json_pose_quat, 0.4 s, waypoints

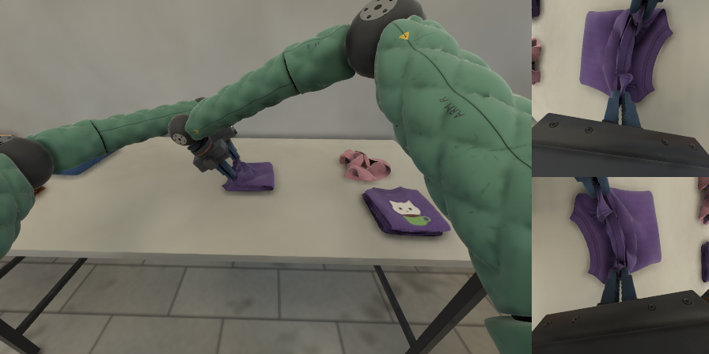R 783 95 59, 18 -53 -83, -5 -84 53, 6. L 914 89 59, -20 -51 -83, 4 85 -53, 7. Base. Camera 154 1 442, 85 -4 -53, -4 -100 0
{"right": {"position": [0.783, 0.095, 0.059], "rotation": [0.279, 0.956, 0.003, 0.092], "gripper": 0.006}, "left": {"position": [0.914, 0.089, 0.059], "rotation": [0.090, -0.048, -0.956, 0.274], "gripper": 0.007}, "base": [0.000, 0.000, 0.000]}

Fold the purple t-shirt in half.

{"right": {"position": [0.783, 0.097, 0.041], "rotation": [0.291, 0.952, 0.008, 0.093], "gripper": 0.007}, "left": {"position": [0.914, 0.092, 0.041], "rotation": [0.091, -0.049, -0.951, 0.290], "gripper": 0.008}}
